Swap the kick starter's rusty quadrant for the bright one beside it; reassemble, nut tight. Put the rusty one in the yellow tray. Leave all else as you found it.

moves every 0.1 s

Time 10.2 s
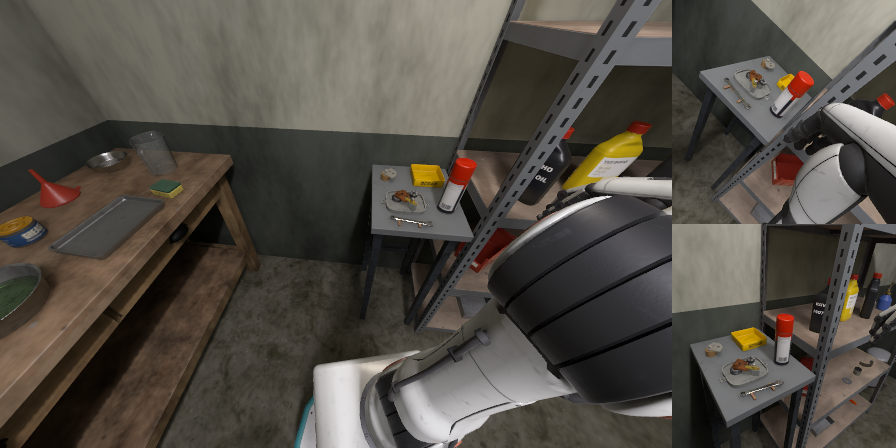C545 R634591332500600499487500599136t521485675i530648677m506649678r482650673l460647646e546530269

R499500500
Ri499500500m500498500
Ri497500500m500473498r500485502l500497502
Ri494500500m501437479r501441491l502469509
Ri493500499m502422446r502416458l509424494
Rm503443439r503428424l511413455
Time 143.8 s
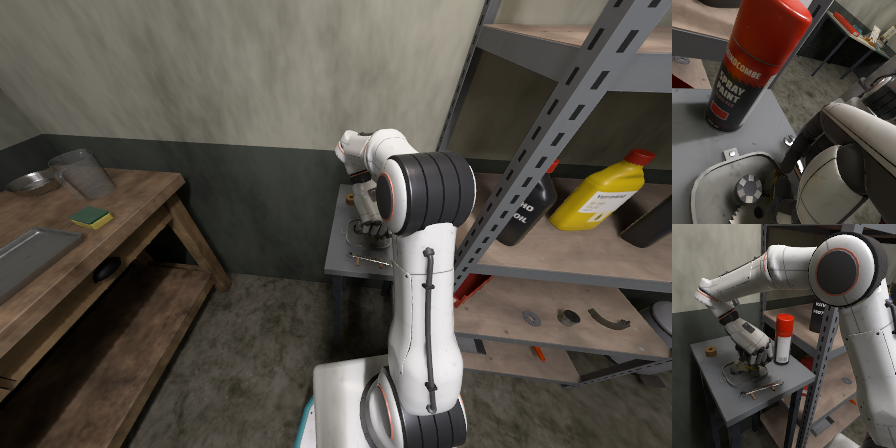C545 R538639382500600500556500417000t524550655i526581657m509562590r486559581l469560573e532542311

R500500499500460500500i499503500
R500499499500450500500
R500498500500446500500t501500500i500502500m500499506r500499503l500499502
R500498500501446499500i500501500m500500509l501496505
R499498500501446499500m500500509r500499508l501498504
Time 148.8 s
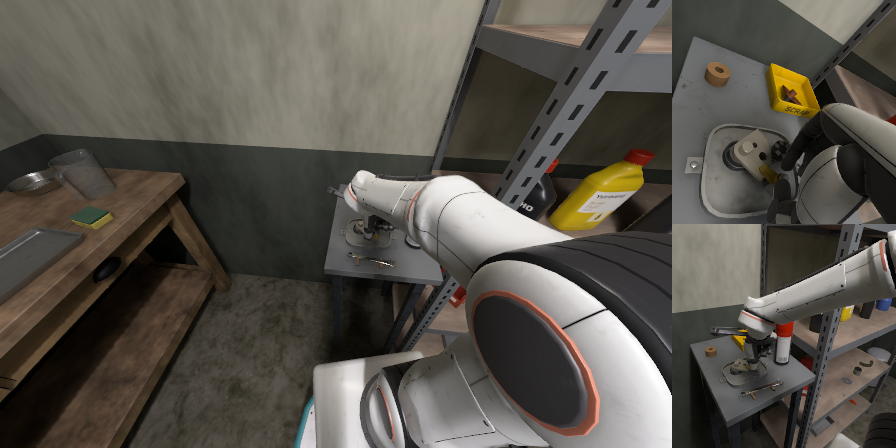C545 R537640383500600499561501579003t524549655i525585657m509561604r486557590l470556581e540530263

R501498500502483500500r500500503l500500503
Rm500500501
hold
R501499499500500500500l501500501
hold
hold
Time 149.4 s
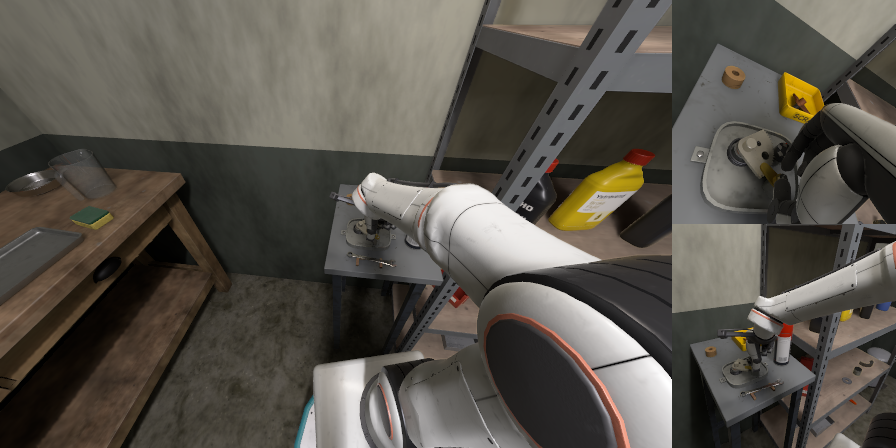C545 R537639382500600500548500587003t524549655i525584657m509561605r486557593l470556584e540530259

R500499500500494500500t500505500i500496500
R500500500500490500500i500495500
hold
Rt501499500i501495500
R500499500501503501500i501495500
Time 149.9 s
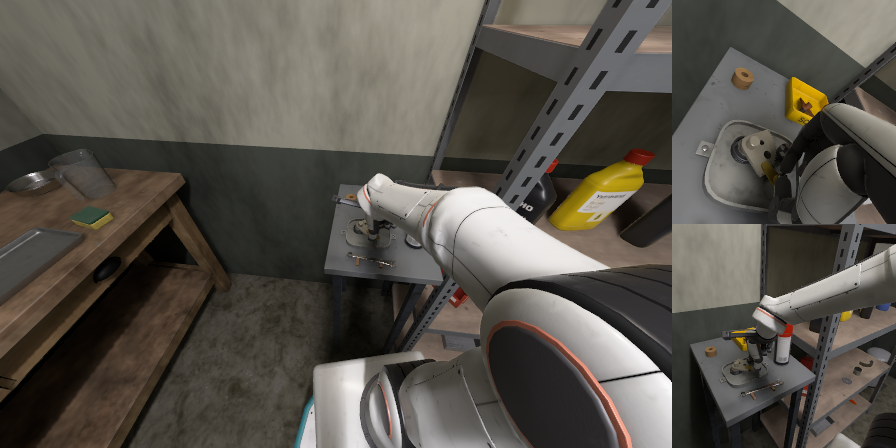C545 R537640382500600500541500591000t524552655i526580657m509561605r486557593l470556584e540530258

R500499500500507501500t500500499i500499499
R500500500499520500500t500503498i500497497m500500499r500500499l500500499
R500501499500533500500t501507497i501495496m500500496r500500496l500500496
R500500500500540500500t501508497i501492496m500499495l501500496
R501500500499544500500m500500495r500500496l501501496
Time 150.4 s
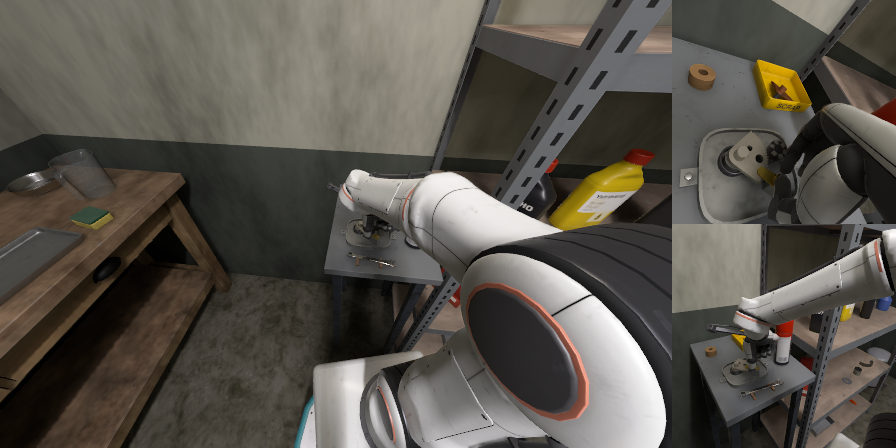C545 R537639383499600501576500565000t524552655i526580657m509561602r486557590l470556581e539530267

R501501500499547500500m500500495r500500496l501501496
R500501499499548500500m500500495r500500496
R500501499499547500500m500500496r499501496l500501497
R501502499498547501500t501508496m500500496r499501496l500501497
R501502499498547501500m500500496r500501496l500501497
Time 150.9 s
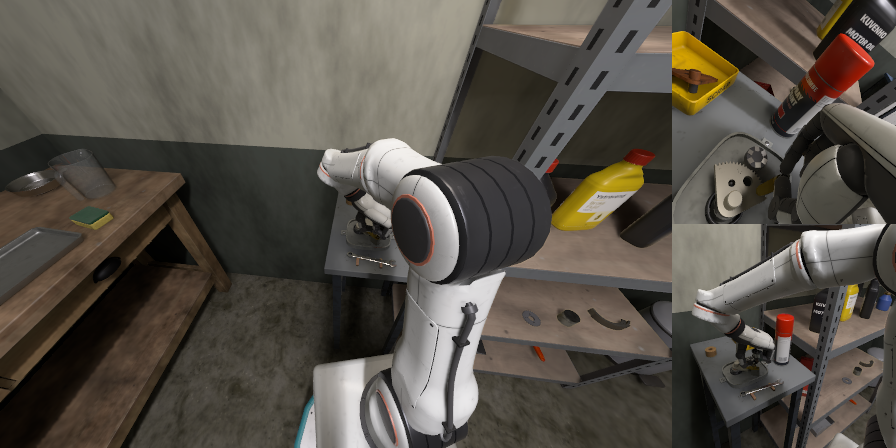C545 R538639382500600501598501482000t524552655i526580657m509562595r486557585l470558576e532534292

R501502499499547501500
R501502498499547501500m500501497r500501497l500501497
R501502498499547501500
R501502498499537501500t501504498i501496498m500500499r500501500l500500499
R501502499499520501500t500501500i500501500m500499502r500500502l500499502
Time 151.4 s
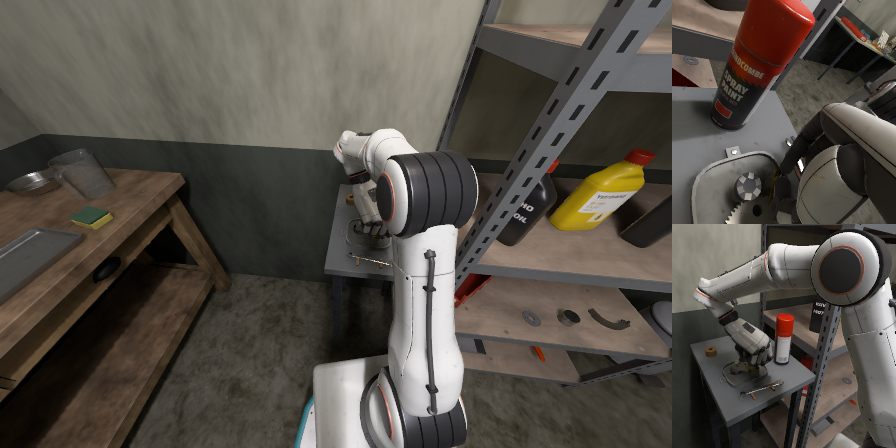C545 R538639382500600501553501415000t524552655i526579657m509562591r486558581l469559573e532542310

R500501499499503501500t500499500m500499502
R500501499499491500500t500498500i499502500r500499501
R501500498500476500500t500497500i499503500
R501499499501459500500t500497500l501500500
R500498500501449500500i500502500
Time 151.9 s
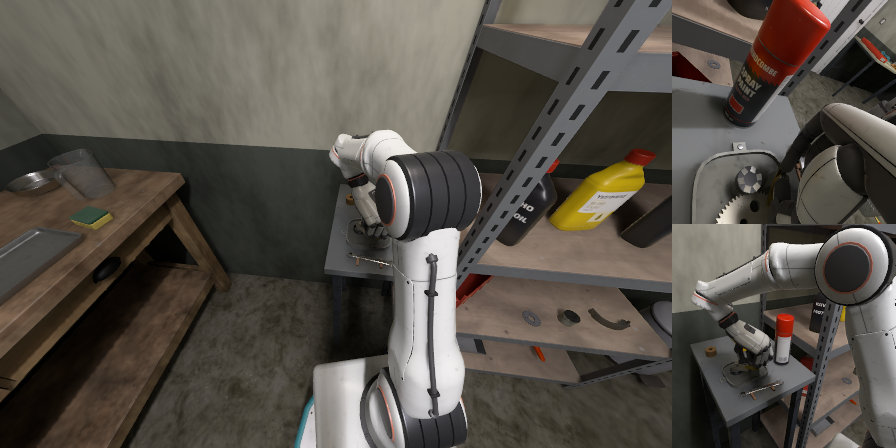C545 R538640382499600500576501435002t524549655i525583657m509561593r487557583l469558575e531539305

R500498500501447499500i500502500m500500503r500500502l501499502
R500498500501446499500t500501500i500501500m500500507r500499506l500499502
R500497500501447499500m500500509l501497504
R500497500502447499500m500500504r500498504l501497504
R500498499502448500500m500500503r499500503l501498504
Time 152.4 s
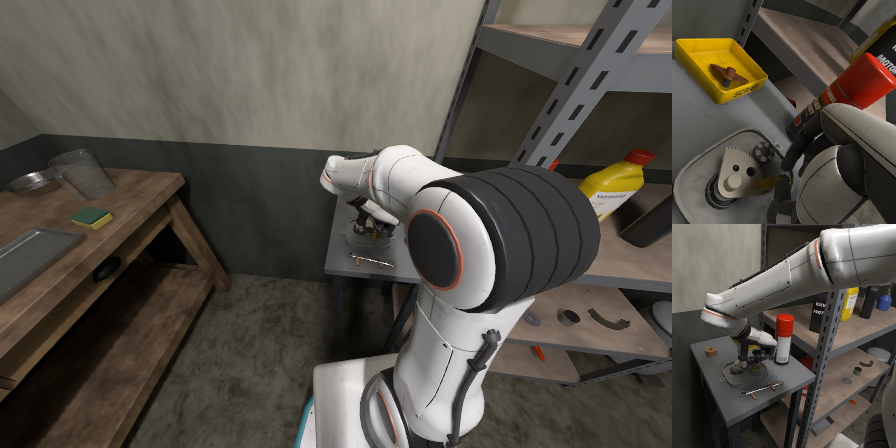C545 R538640383500600499596500529002t524549655i525584657m509561601r487556588l470555579e535531279

R500498498501452500500m500500503r499500503
R500498499502457500500l500500502
R500498500502461500500m499500503r500500503l500500502
R501498499502474500500m499501502r500501502
R501498500502490500500r500501502l501501502
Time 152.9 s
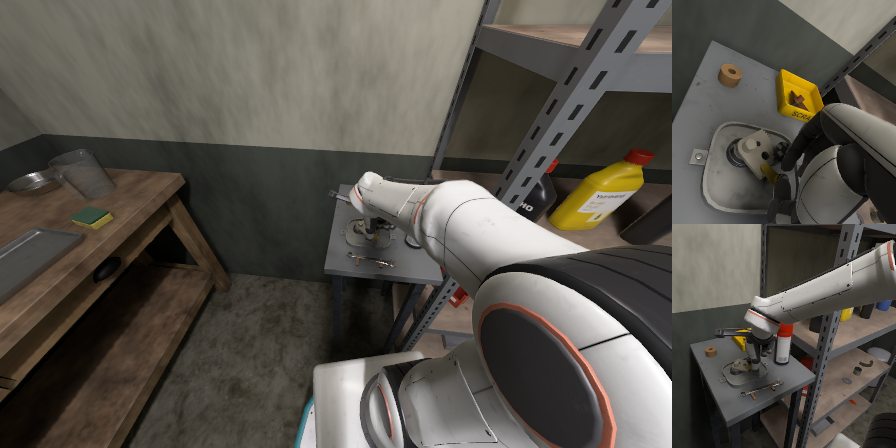C545 R537640383500600499550500587002t524549655i525584657m509561604r486556593l470554583e540530260

Rm500501501
R501499500l500501502
R501499499500500501500
R501499499500494500500
R500500499500485500500
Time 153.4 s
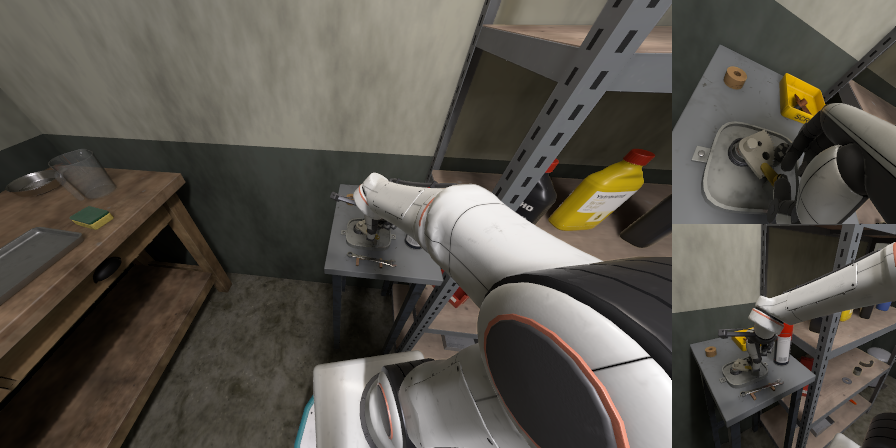C545 R537640383500600500545500589002t524549655i525585657m509562605r486557594l469555585e540530259

R501500499500487500500
R501499500501494500500
hold
R500499500500500501500t500501500i500498500
Rt500505500i500494500
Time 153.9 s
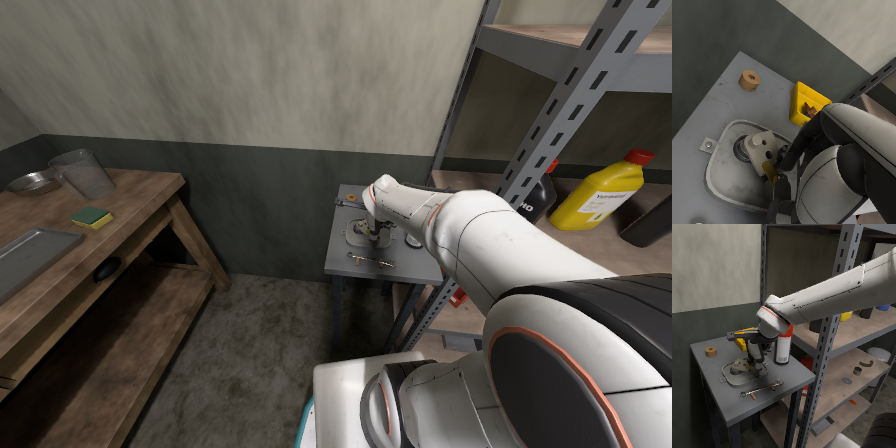C545 R537640383500600500534500594002t524549655i525584657m509562605r486557594l469555585e540530257

hold
Rt500504500i500494499
Rt500499499i501494499
Rt501501499i501497499
Rt501506497i501493496m500500498r500501497l501501498
